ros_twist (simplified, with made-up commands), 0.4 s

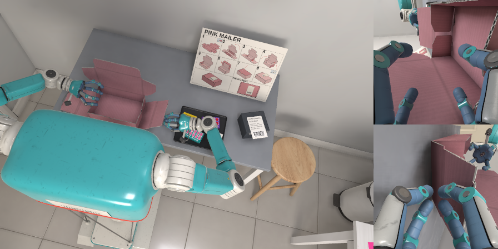R 356 -182 59, 4 94 -35, 71 22 67, 14, tips 0 -14 124, 13 0 123, 0 14 123, -14 0 123. L 389 148 109, -4 -97 -25, -70 20 -68, 75, tips 0 44 123, 45 0 123, 0 -45 123, -44 0 124. Base. Camera -205 -261 1256, 43 -2 -90, 18 -98 10

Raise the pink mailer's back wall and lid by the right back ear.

right_twist: {linear: {x: 0.004, y: 0.035, z: 0.018}, angular: {x: 0.00, y: 0.00, z: 0.00}}
right_gripper: {position: 0.014}
right_thumb: {thumb_x: 0.000, thumb_y: 0.000, thumb_z: 0.000}
right_index: {index_x: 0.000, index_y: 0.000, index_z: 0.000}
right_middle: {middle_x: 0.000, middle_y: 0.000, middle_z: 0.000}
right_ring: {ring_x: 0.000, ring_y: 0.000, ring_z: 0.000}
left_twist: {linear: {x: 0.001, y: -0.002, z: 0.007}, angular: {x: 0.00, y: 0.00, z: 0.00}}
left_gripper: {position: 0.077}
left_thumb: {thumb_x: 0.000, thumb_y: 0.000, thumb_z: 0.000}
left_index: {index_x: 0.000, index_y: 0.000, index_z: 0.000}
left_middle: {middle_x: 0.000, middle_y: 0.000, middle_z: 0.000}
left_ring: {ring_x: 0.000, ring_y: 0.000, ring_z: 0.000}
cmd_vel: {linear: {x: 0.000, y: 0.000}, angular: {z: 0.000}}
